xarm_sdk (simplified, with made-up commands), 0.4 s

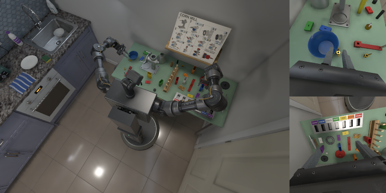R 391 -509 360, 0 0 -100, 0 100 0, 110. L 616 367 85, 1 -71 -71, -99 10 -11, 28. Base. Camera -287 -304 1489, 33 19 -92, 39 -92 -5
right.set_servo_cartesian([391.3, -509.2, 359.5, 180.0, 0.0, -180.0])
right.set_gripper_position(850)
left.set_servo_cartesian([616.0, 366.7, 85.3, -171.1, -44.3, -101.8])
left.set_gripper_position(218)
base.move(0.0, 0.0, 0.0)

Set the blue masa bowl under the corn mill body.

right.set_servo_cartesian([392.0, -509.1, 359.2, 180.0, 0.0, -180.0])
left.set_servo_cartesian([616.5, 343.1, 58.8, -170.6, -44.6, -102.1])
